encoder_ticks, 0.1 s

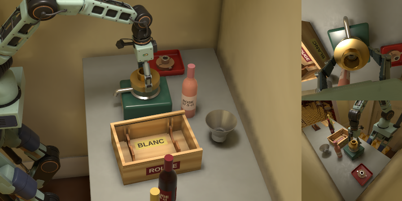R joints 24 34 36 91 -22 60 -168, 573 9 139, 5 0 -100, -10 100 0, 113. Torso joints 333. Base. Camera 407 -1457 1373, 9 73 -67, 99 -12 1
2327,2434,2456,3078,1793,2726,132,113,333,0,0,2048

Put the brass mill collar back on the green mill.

2322,2442,2454,3062,1793,2743,133,104,334,0,0,2048
